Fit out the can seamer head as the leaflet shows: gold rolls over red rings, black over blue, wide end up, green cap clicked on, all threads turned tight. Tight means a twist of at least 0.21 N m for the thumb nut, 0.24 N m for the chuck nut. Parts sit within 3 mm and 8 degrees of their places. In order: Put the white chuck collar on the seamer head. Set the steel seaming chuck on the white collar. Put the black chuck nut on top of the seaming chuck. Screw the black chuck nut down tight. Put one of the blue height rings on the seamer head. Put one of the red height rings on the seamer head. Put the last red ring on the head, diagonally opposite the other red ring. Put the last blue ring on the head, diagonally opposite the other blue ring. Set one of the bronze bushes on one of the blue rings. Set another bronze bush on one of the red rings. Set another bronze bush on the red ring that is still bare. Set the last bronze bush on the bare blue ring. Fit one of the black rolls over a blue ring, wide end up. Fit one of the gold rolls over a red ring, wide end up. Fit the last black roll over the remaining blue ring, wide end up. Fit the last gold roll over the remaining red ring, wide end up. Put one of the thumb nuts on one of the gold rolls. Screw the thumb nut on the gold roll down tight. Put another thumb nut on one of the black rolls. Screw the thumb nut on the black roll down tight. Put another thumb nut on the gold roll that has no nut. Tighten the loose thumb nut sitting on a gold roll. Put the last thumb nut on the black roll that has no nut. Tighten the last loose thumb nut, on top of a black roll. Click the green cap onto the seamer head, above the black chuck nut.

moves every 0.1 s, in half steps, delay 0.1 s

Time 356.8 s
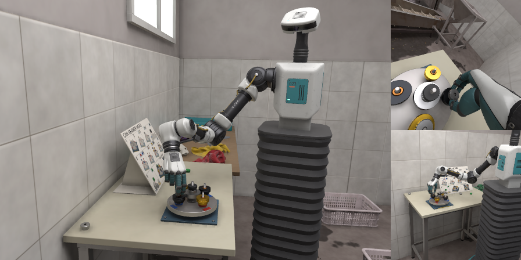C511 R487605503500600501507501400023t514528624i524566625m506565625r490543556l478542551e527573593

R504500502498612501500t503510498
R504502502500614500500
R504502502500616500500
R504502502501618502500
R504502502503618500500
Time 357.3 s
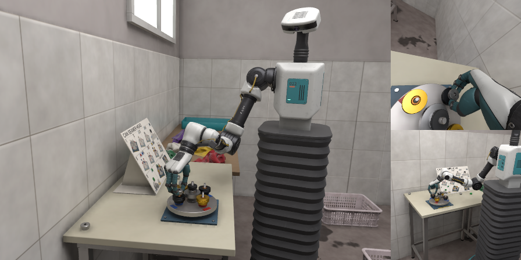C511 R487605503501600499428500431023t515528624i524566625m506565625r490543556l478542551e544581586

R504502502503620500500
R504502502503622500500
R504500502503620500500
R506500501503620500500
R503498500503598500500t501508498i499496499m500497499
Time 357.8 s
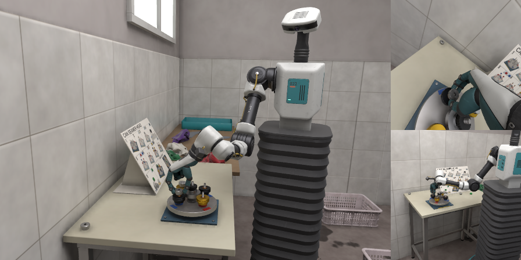C511 R488606503501600499404501526023t515528624i524566625m506565625r490543556l478542551e554575564

R503492500503518500500t500502500i500499500m500499500
R500484500500434500500t500499500i500501500m500501500
R501482502498386501500t501497500i500504500m500503500
R501482502498376501500t501496500i500504500m500503500
R503490503500374503500t500497500i500503500m500503500
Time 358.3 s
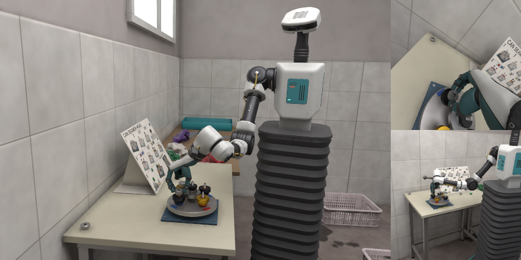C511 R487604503501600500403501523027t515526624i524568625m506567625r490543556l478542551e553575564

R501494502498374501500m500503500r500499502l500499501
R503496500498378501500r500498504l501498503
R503494500500382500500t500499500m501502500r500497505l501498505
R503496500499384498500i500501500r500499506l500499503
R503496500499388498500
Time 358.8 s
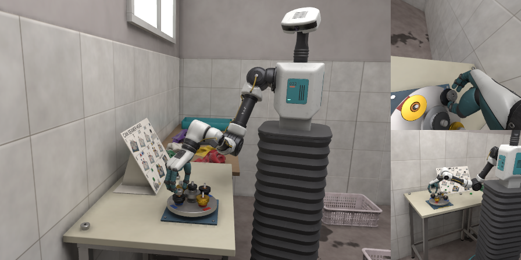C511 R488603503499600501442500419033t515523624i524571625m506571625r490540560l479540555e538579589

R504496502499390498500r500500504l500500502
R503494500499392498500
R501496502497394497500t500505500i500496500m500495500r500500502l501499504
R500498500499394496500r500500501
R500500500500396497500m500495500
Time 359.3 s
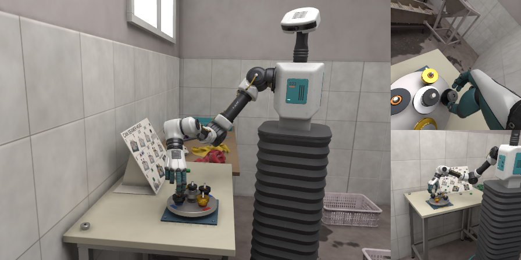C511 R488603503499600500524501403033t515523624i524571625m506571625r490540565l479539558e524570590

R500502500499404498500t500504500i500496500m500500499
R501502502499416498500t500499500m500501500
R503502500500422500500t500499500i500501500m500499500
R504500502500446500500t500504499i499500500m500496500l500501499
R504498502500500500500t501509498i499497499m500494498r500500497l500500498
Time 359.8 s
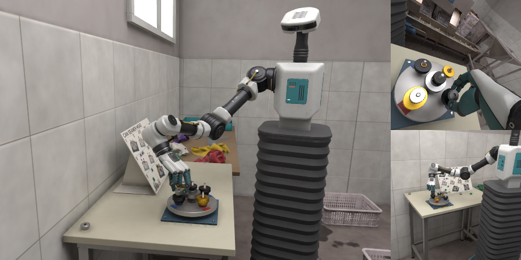C511 R487605503500600500586500450027t515526624i524567625m506568625r490540566l479539560e521557568

R504498505501550502500l501500497
R504498505500576500500i500498500m500497499r500500497l501500497
R504496505500590500500i500498500m500496499r500500497
R504498502500600500500t502509498i500497499m499495498r500500497l501500498
R506498501500606500500t502509498i500496499m499493498r500500497l500500498
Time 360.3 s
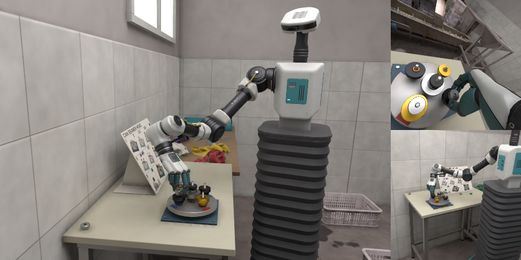C511 R487605503500600500556501417024t514528624i523567625m507567625r490540562l479539556e522567585

R506498501500606500500r500500497l500500498
R504498499500606500500t503510498i499496499m500493498l500500498
R504498499498608501500r500501497l500501498
R503498500498612501500
R503498500498614501500
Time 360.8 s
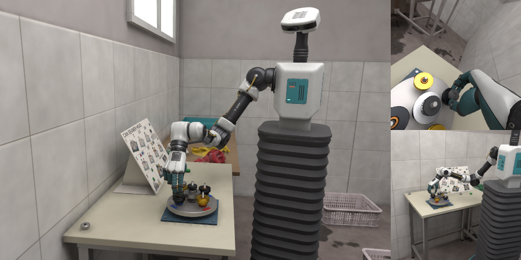C511 R487605503500600500476501403023t515528624i523566625m506566625r490540558l479539553e532576593

R503498500501616502500
R503498500501620502500r499501499l500501499
R503498500503624500500
R502498499503628500500
R502498499504628502500t500510498i499495499r500502499l500501500
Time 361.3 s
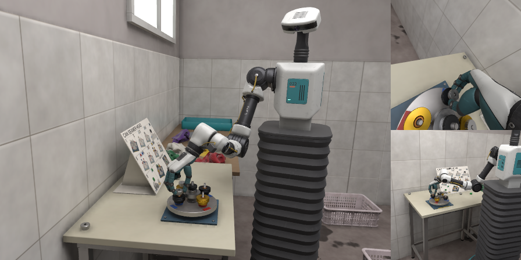C511 R488605503501600499405501470023t516528624i523567625m506566625r490542556l478541551e551581576

R502498499503626503500
R503498500501624502500
R503496503501594502500
R503496503503548500500
hold
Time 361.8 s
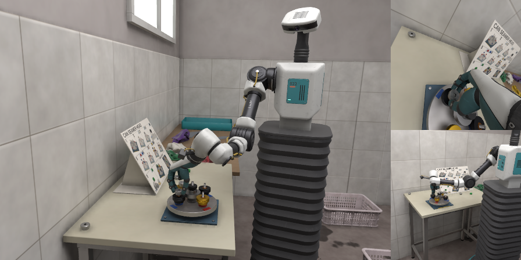C511 R488605503500600499425501566023t514528624i523566625m506565625r490543556l478542551e551567553

Rt503509498i500498500m500496499
Rt503510497i500497499m500495498
R501496502500488500500t501508498i500497499m500496499
R503492500500448500500t499502500i499499500m500499500
R503488500498406501500t499499500i499501500m500501500
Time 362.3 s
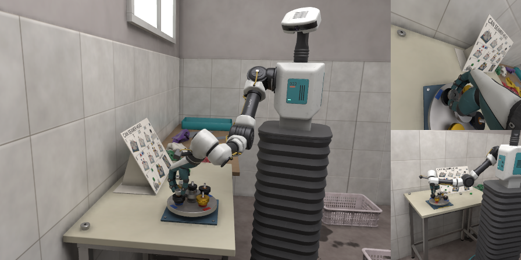C511 R488605503500600500427500569023t516528624i524566625m506565625r490543556l478542551e550566552

R503486500498382501500t499497500i500503500m500503500
R501484502498374501500t499495500i500504500m500505500
R503488500498372501500m500504500
R503494500498374501500r500498504l501498502
R503496500498378501500m500501500r500499503l500499503
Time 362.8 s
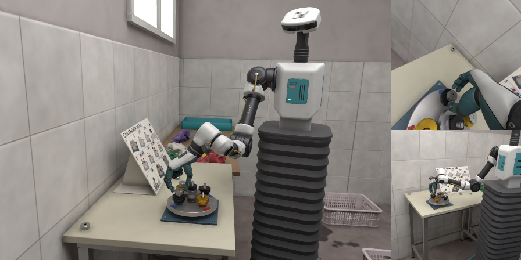C511 R488603503500600500405500469033t515522625i523571625m506571625r490543556l478542551e550581578

R503496500500380500500r500498507l501498506
R503496500499384498500i500501500r500500504l500500504
R503496500499388498500r500500504l500500502
R504496502499390498500r500500502l500500502
R503494500499392498500r500500502
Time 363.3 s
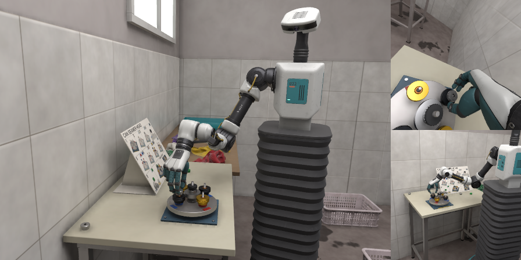C511 R488603503499600501468501405034t515522625i523571625m506571625r490542563l478540557e534577592

R500496500499394496500t500506500i501495500m500495500r500499503l501499503
R500498500499394496500r500499502
R500500500500396497500t500506500i500495500m500494500
R500502500499402498500t500504500i500495500m500496500
R503502500499414498500t500504499i499499500m500498499l500500499
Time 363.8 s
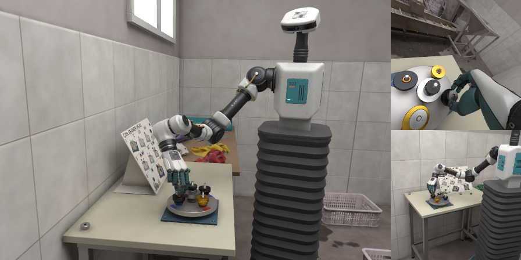C511 R487604503499600500563501423025t515526625i524567625m506567626r490540566l479539560e520562577

R504504502499422498500t500509497i499497499m500497498r500500497l500500498
R504502502500448500500t501512496i499496498m500496498l501500497
R504500502500502500500t500511497r500500497
R504500502501550502500i500495499m500496499r500500497l501501497
R504498505501574502500t499511497r500500497
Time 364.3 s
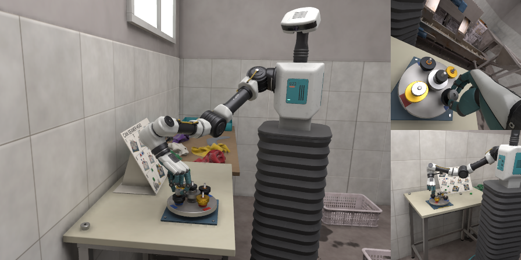C511 R487605503500600500589500454023t516528624i524566625m506565625r490540563l479539557e521555566

R505498503500588500500r500500497l500500498
R504500502500602500500t502511498r500500497l500500498
R506500501500608500500
R506500501500608500500r500501497l500501498
R506500501497608500500
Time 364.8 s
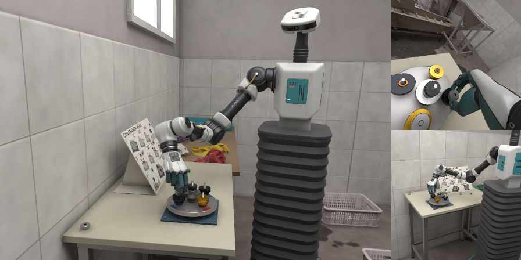C511 R487605503500600501531501405022t514528624i524566625m506566625r490540559l479540554e523569588

R504500499498610501500
R504500499498612501500t503511497m500495498r499501499l500501499
R504500499500614500500
R504500499500618500500
R502500499501620502500i499494499r500501499l500501499
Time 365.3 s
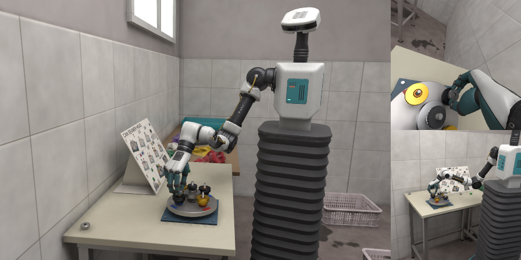C511 R488605503501600500441500419022t514529624i524566625m506566625r490542557l478541552e540580588

R502500499501624502500
R502500499501628502500
R502500499501630502500
R502500499501628502500
R503500500501626502500t503510497i499495498m500496499
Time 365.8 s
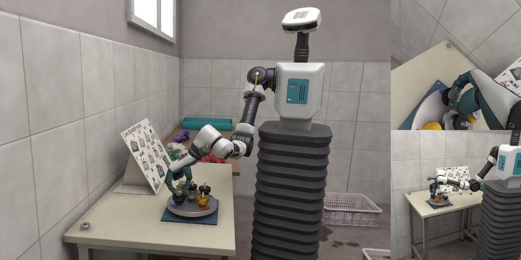C511 R488605503501600500401501513022t514528624i524566625m506566624r490543556l478542551e553577566

R501496502503566503500t501505499i499498499m500498500
R501492502500476503500t500499500i500501500m500501500
R503488503498410501500t500498500i500502500m500502500
R503486503498382501500t500496500i500504500m500504499
R503486503498374501500t500496500i500504500m500504500
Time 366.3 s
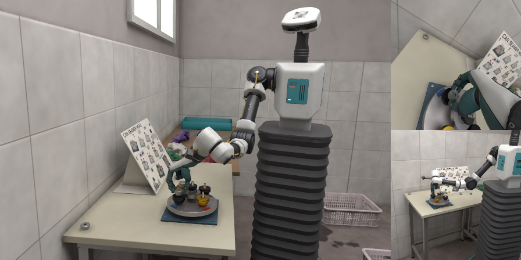C511 R488605503501600500406501535026t515527624i524567625m506567625r490543556l478542551e553573561

R501490502498372501500m500502500
R501494502498374501500i500502500m500501500r500500503l500498503
R503494500497378500500t500499500m500501500r500499504l501497505
R503494500497382500500r500498507l500499503
R503494500497386500500m500501501r500499504l501499505
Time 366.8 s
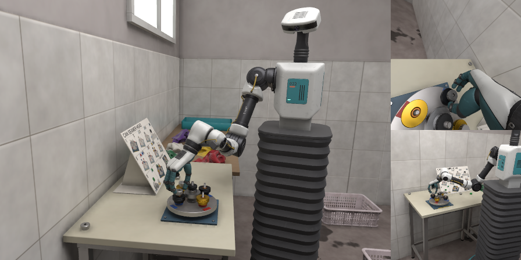C511 R488604503500600501425501434033t514523624i524571625m506571625r490542558l478540553e545581584

R503496500497390500500r500500504
R503494500497392497500t501499500r500500502l501499504
R503492500497394497500r500500502l500500502
R500494500499394498500t500504500i500496500m500495500r500499502
R500498500499394498500
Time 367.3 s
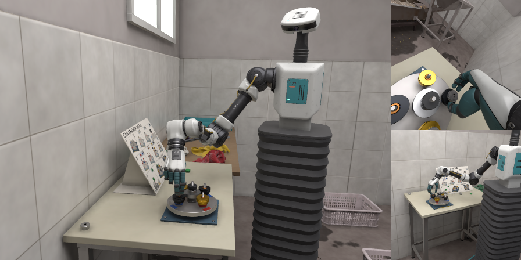C511 R488604503499600501521501402035t515522624i524572625m506572625r490541565l479539559e523569589

R500500500499396498500t500504500i500496500m500495500
R503502500499408498500t500503500i500496500m500495500
R503502500499420498500t500503500i500496500m500500499
R503502500500426500500t500501500i499500500m500499499
R504500502500446500500t501505499i499499500m500498499r500500499l500500499
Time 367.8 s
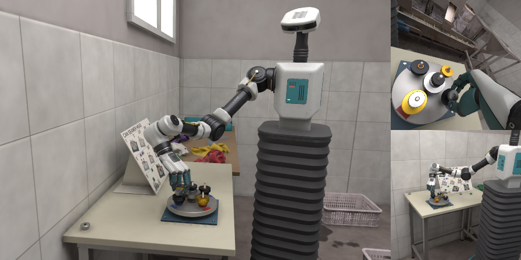C511 R487605503500600500582500443025t515526624i524566625m506566626r490540566l478539559e520559571

R504498502500472500500t501509498i499497499m500495499r500500497l501500497
Rt500511497i499495498
Rt500511497i499494498m500494498r500500497
Rr500500497l501500498
Ri500495499l501500498
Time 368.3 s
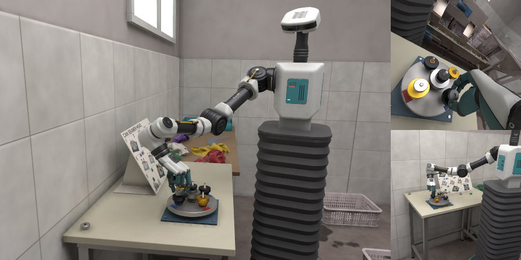C511 R487606503500600500594500465023t516528624i523566625m506565625r490540562l479539556e521551561

Rr500500497l500500498
R504496502500520500500t499510498r500500497l500500498
R503496503500548500500
R504496505501568502500r500501498l500501498
R505496503500580500500
R504496502500594500500
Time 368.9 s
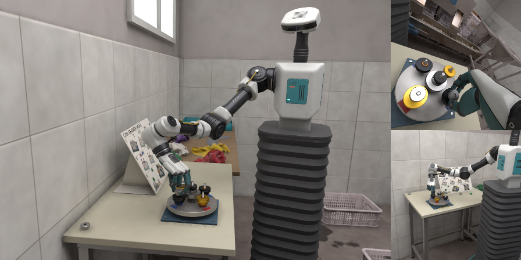C511 R487606503500600500581500441022t514528624i524565625m506565625r490540558l479540553e521559571

R504496502500602500500t503510497m500494498r499501499l500501499
R504496502498606501500
R504498502498606501500
R503498500498608501500t504510498m500493498r500501499l500501499
R503496500500608500500
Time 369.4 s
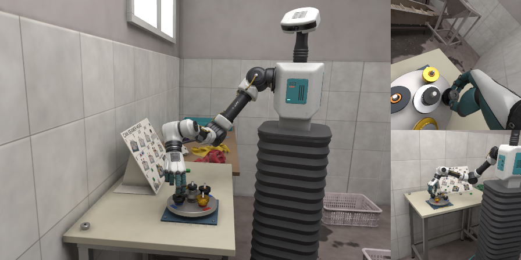C511 R487606503500600500507500400022t514528624i524565625m506565625r490541557l478541552e526572592

R503496500500610500500
R503498500501614502500
R503498500501618502500
R503498500501622502500
R503498500501626502500
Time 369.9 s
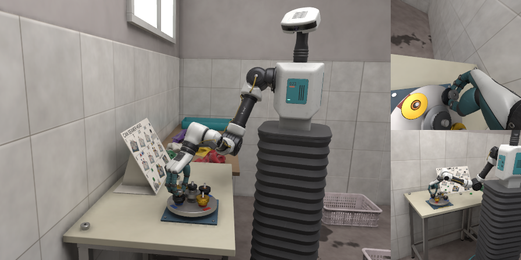C511 R487606503501600499422500438022t515528624i524565625m506565625r490542556l478542551e546581584

R503498500504628502500
R502498499504628502500
R502498499503626500500
R503496500503614500500t501508498i499496499m500495498r500501500
R503492500503540500500t501503500i500499500m500498500
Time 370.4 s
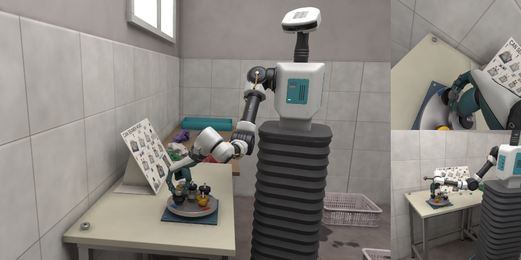C511 R487606503500600499409501541022t515527624i524565625m506565625r490542556l478542551e553573560

R503488500501452502500t500499500i500501500m500501500r500499500
R504484502498396501500t501497500i500503500m500503500r500499500
R503484503498378501500t501495500i500505500m500505500
R503488503500374500500
R501494502500372500500t500498500m500503500r500500502l500499501
